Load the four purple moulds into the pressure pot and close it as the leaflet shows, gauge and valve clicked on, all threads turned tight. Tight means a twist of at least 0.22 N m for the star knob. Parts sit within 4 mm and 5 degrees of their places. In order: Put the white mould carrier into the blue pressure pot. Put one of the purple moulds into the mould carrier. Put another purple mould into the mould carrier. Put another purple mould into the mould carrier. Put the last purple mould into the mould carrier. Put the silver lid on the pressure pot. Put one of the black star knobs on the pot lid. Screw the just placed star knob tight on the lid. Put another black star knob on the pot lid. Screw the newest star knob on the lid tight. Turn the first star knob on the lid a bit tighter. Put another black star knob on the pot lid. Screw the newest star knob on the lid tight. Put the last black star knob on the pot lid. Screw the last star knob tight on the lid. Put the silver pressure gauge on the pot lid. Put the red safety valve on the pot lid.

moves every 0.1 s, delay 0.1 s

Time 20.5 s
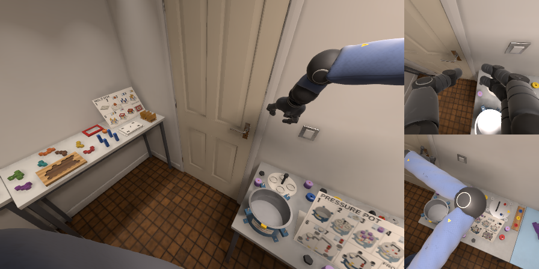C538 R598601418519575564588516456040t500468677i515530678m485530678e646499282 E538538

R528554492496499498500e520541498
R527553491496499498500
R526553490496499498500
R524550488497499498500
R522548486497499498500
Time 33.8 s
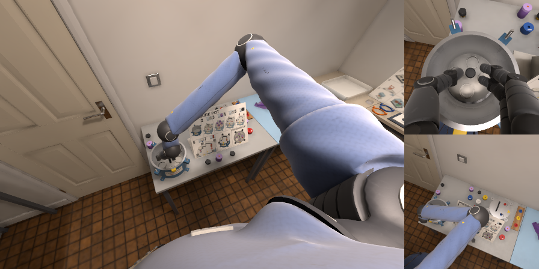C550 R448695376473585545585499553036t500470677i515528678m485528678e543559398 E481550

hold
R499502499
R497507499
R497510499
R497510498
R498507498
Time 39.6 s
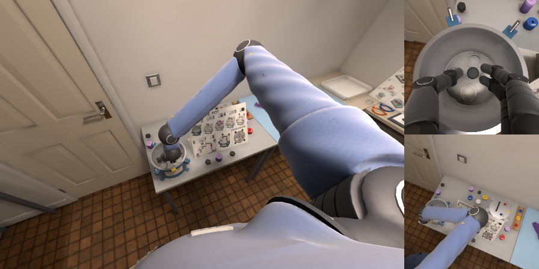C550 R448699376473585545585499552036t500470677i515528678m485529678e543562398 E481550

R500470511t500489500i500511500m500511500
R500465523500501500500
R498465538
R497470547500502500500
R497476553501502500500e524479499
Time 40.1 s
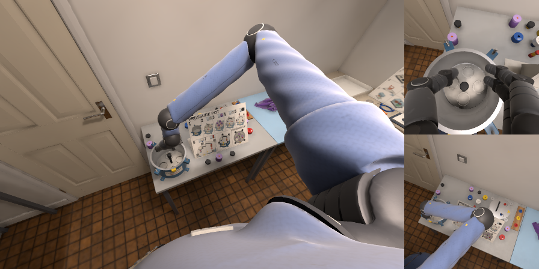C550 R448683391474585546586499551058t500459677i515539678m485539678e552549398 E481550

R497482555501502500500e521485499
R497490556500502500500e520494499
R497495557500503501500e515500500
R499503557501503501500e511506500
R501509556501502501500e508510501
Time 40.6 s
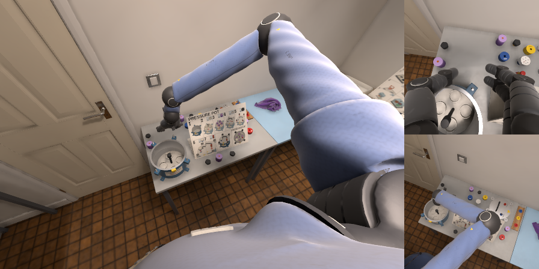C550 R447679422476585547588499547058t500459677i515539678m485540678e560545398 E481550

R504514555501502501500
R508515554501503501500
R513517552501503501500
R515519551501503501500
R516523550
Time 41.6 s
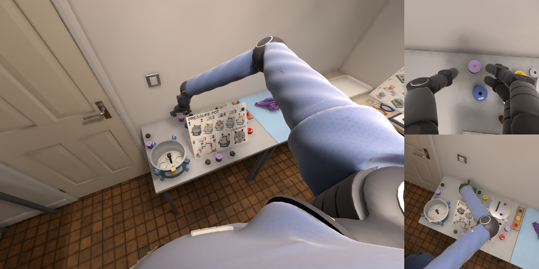C550 R458703472478584549591500540058t500459677i515539678m485540678e559563397 E481550

R499509504e491510500
hold
hold
hold
R499507501
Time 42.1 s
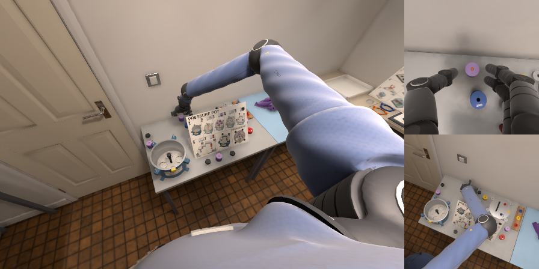C550 R458704474478584550591500540058t500459677i515539678m485540678e558563397 E481550

R498516504
R497525507
R496528508
R496524506
R498516504
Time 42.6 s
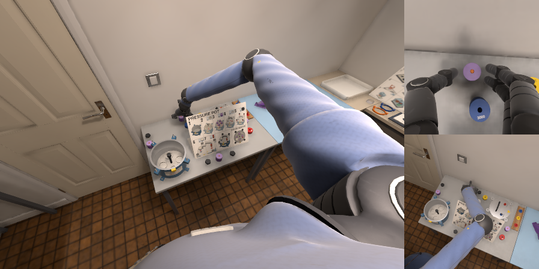C550 R457716478478584549591500540058t500459677i515539678m485540678e553570397 E481550

R498506501
hold
hold
hold
Rt500504500i500496500m500495500
Rt500512500i500488500m500487500
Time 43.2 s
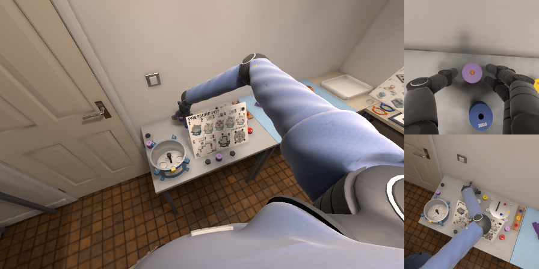C550 R456719479478584550592500540058t500459677i515539678m485540678e551574396 E481550

Rt500512500i500488500
Rt500504499i500497499m500497499
Rt500512496i500490497m500490497
Rt500522492i500483495m500483494
Rt500529489i500477493m500477493
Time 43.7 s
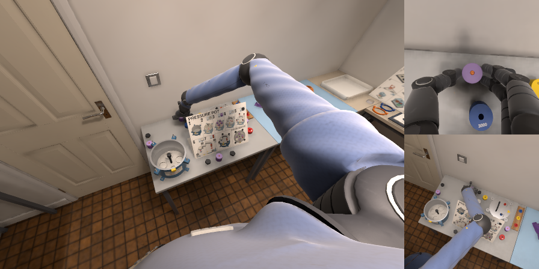C550 R456719478478584550591500540036t500470676i515529677m485529678e551574396 E481550

Rt500528489m500477493
Ri500478493
Rt500525490i500479493
Rt500523491i500481494m500480493
Rt500522492i500482495m500482494
Rt500521492i500483495
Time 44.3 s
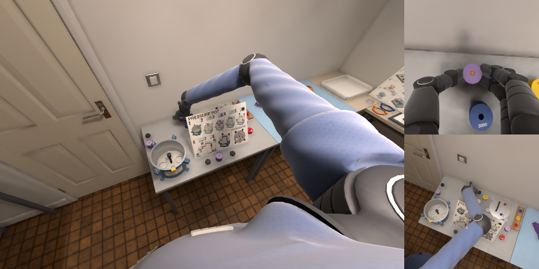C550 R456719478478584550591500540032t500472675i515527677m485527677e551574396 E481550

R500498500t500520493i500484495m500483495
Rm500484495
R500498499t500519493
Ri500485495
Rt500518494
Ri500485496
R499494497m500485496
R499486495
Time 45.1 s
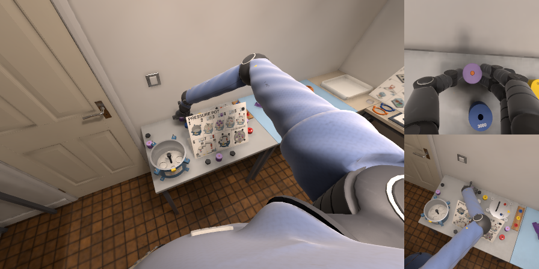C550 R456719479478584550591500540033t500472676i515527677m485527678e551574396 E481550

R497476488
R494467477
R490462466t500517495i500486496m500486496
R488462457
R486465453t500516495
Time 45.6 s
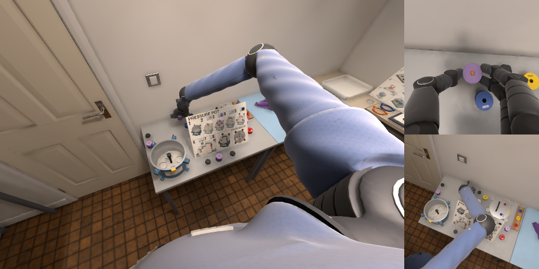C550 R454704468478584550591500540033t500472676i515527678m485527678e557562397 E481550

R487468452i500487496
R488471454499500499500m500487496
R488473458t500515495i500488496
R488473458499499499500
R488471454e493482501
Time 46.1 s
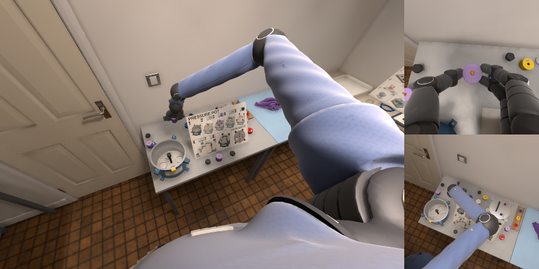C550 R448689445478584550591500541033t500472676i515527678m485527678e559553398 E481550

R489471449499500499500e490481500
R489473445499500499500
R491480443
R493488441499500498500
R496498441e479501499
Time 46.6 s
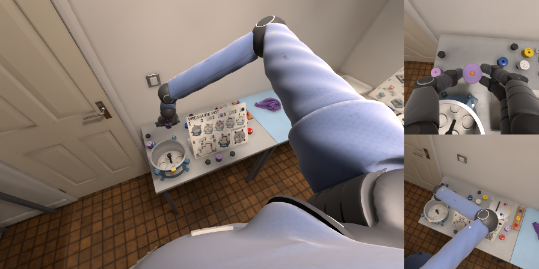C550 R443678421478584549591500542033t500472676i515527677m485527678e555546398 E481550

R499508442499500499500e477507501
R502520445e478516501
R503529450e478524500
R503540462
R501547481500500499500
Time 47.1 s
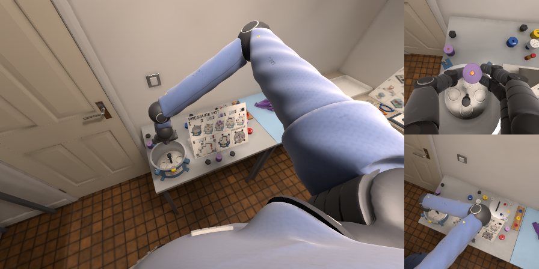C550 R444687390478585548591499542033t500472676i515527677m485527678e541555398 E481550

R498549495
R498547501
R498538503
R499527501
R499514500
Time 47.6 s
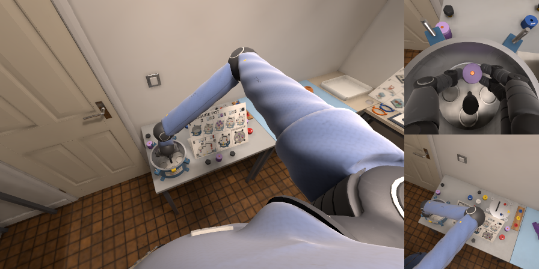C550 R443709389479585548591498542033t500472676i515527677m485527678e538570396 E481550

R499505499
R499499499
hold
hold
R499499499
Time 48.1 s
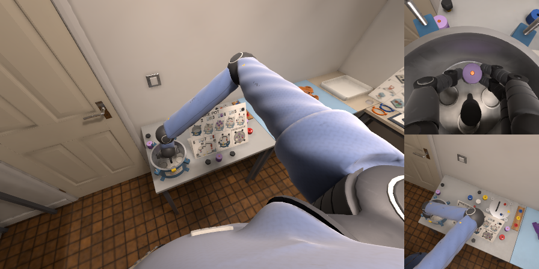C550 R443713389479585548591499542033t500472676i515527677m485527678e539573396 E481550

R499500499
R499502498
R499504498
R500504498
R500504499
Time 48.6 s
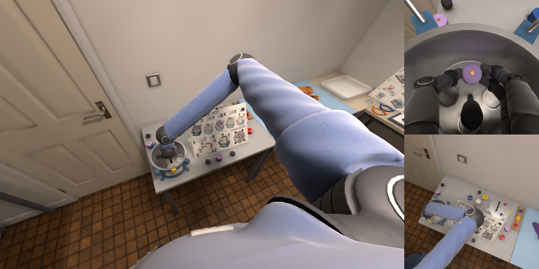C550 R443715389479585548591499542033t500472676i515527677m485527678e538574396 E481550

R500504499e499501500
R500498499e502500500
hold
R499499499
hold
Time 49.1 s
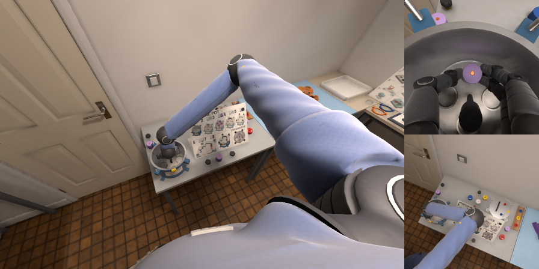C550 R443715389479585548591499542033t500472676i515527677m485527678e539574396 E481550

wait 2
Rt500514495m500488496
Rt500506499i500495499m500495499
Rt500499500i500501500m500501500
Rt500498500i500502500m500502500
Rt500498500i500503500m500503500
Rt500497500i500503500m500503500
Rt500495500i500505500m500505500
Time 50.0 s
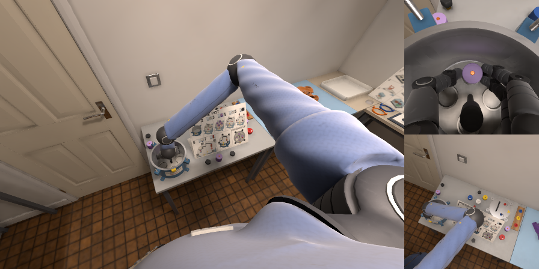C550 R443715389479585548591499542040t500468676i515531678m485531678e538574396 E481550

Rt500495500
Rt500497500
hold
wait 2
R500490498
R500480497
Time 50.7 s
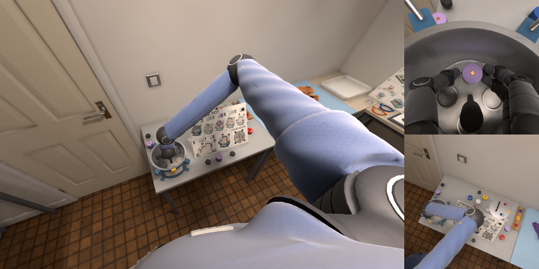C550 R443715389479585548591499542049t500464676i515535678m485535678e538575396 E481550

R501465495
R503454493
R509450492
R516453492t500495500i500504500m500504500e514466504
R531463491e526471503
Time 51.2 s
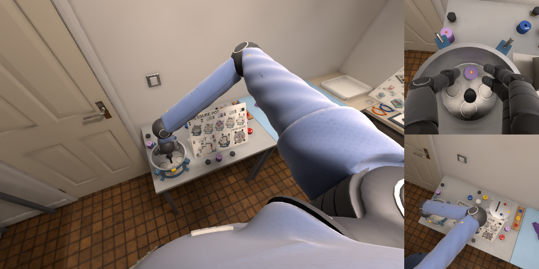C550 R446695386478585548591499542049t500464676i515535678m485535678e543559398 E481550

R545473490500502499500m500504500e536478503
R555482491499506499500e540484502
R558488491499510500500e537489499
R558495491499512499500
R557500492499513499500
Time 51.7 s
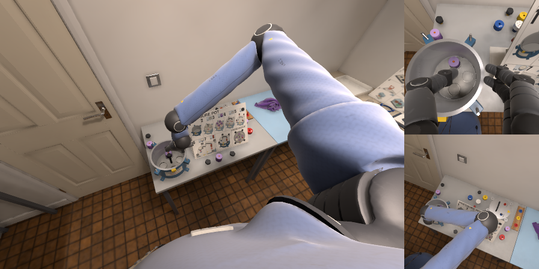C550 R471682382482585549594500534058t500459676i515539678m485539678e561550398 E481550

R551504494499513499500
R547510495499512499500
R549515495499513499500e527508496
R553518496500514499500
R554520496500514499500
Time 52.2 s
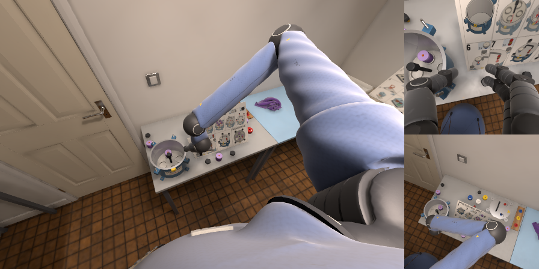C550 R498688380494586550599501512058t500459676i515539678m485539678e576554396 E481550

R553523496499513499500
R549524498499510500500e548515487
R542525500500507500500e551517485
R528522501e548522483
R514517502e542525482
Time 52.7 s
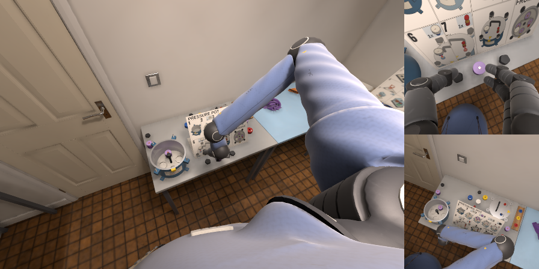C550 R522700379502587549600501494058t500459676i515539678m485539678e593561392 E481550

R505510501e528518487
Re515507492
R498498498500500500500
hold
hold
